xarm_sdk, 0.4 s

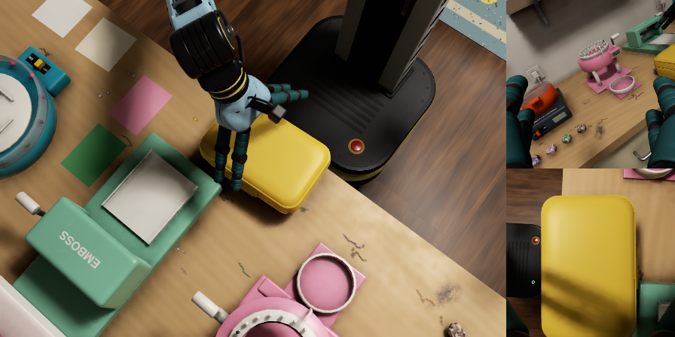R 464 43 127, -3 44 -90, 100 6 0, 112, tips 19 -94 113, 19 94 113, -19 94 113, -19 -94 113. L 276 430 224, 93 -37 -7, -36 -83 -43, 112, tips 19 66 131, 19 -66 131, -19 -66 131, -19 66 131. Camera 688 220 902, -21 -20 -96, -63 78 -2
right.set_servo_cartesian([463.8, 42.7, 126.7, 179.9, -26.1, 93.6])
right.set_gripper_position(850)
right.move_thumb(18.6, -94.3, 113.1)
right.move_index(18.6, 94.2, 113.2)
right.move_middle(-18.6, 94.2, 113.2)
right.move_ring(-18.6, -94.2, 113.2)
left.set_servo_cartesian([276.2, 430.0, 224.2, -99.4, -64.1, -103.1])
left.set_gripper_position(850)
left.move_thumb(18.6, 66.1, 131.0)
left.move_index(18.6, -66.2, 131.0)
left.move_middle(-18.6, -66.2, 131.0)
left.move_ring(-18.6, 66.2, 131.0)

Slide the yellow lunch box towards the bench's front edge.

right.set_servo_cartesian([463.2, 46.0, 107.5, 179.9, -26.0, 93.6])
right.move_thumb(18.6, -94.4, 113.1)
right.move_index(18.6, 94.4, 112.9)
right.move_middle(-18.6, 94.4, 112.9)
right.move_ring(-18.6, -94.4, 112.9)
left.set_servo_cartesian([276.3, 430.0, 224.2, -99.2, -64.0, -103.3])
